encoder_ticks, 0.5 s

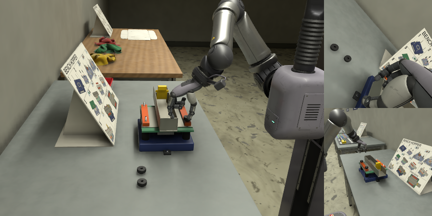R joints 147 14 60 114 -80 -66 100, 425 51 155, 0 0 -100, 98 -18 0, 23, tips 12 15 104, 13 64 105, 5 36 62, -9 34 55. Torso joints 635. Base. Camera 585 878 522, -12 -92 -38, -99 11 4
3715,2204,2733,3341,1141,1293,3189,23,12,15,104,13,64,105,5,36,62,-9,34,55,635,0,0,2048

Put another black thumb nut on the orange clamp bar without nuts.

3720,2204,2735,3346,1143,1291,3193,23,12,15,104,12,63,105,5,37,61,-9,34,55,635,101,-3,2044
